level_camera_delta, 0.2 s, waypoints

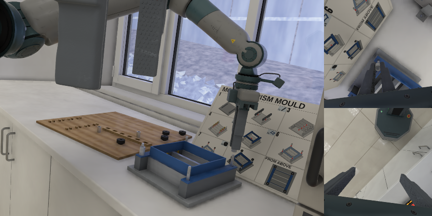R -30 14 232, 0 100 0, 21 0 98, 128. L 247 235 807, 0 100 1, -4 1 -100, 14. Base. Camera 361, 2 19 98, 99 -13 0

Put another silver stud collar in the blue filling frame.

R500500500 L500510501500500500486
